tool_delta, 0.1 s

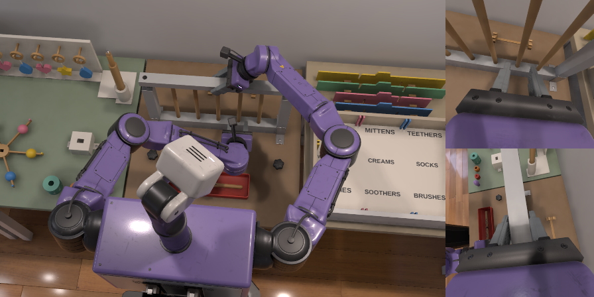R -26 1358 793, -67 74 5, 7 0 100, 39. L 42 1512 727, 7 57 82, 100 0 -8, 38. Base. Camera 1648, -1 92 39, 100 1 0

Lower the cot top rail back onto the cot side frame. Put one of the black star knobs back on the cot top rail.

R485500515500500500481 L486500480500500500500 B500500500
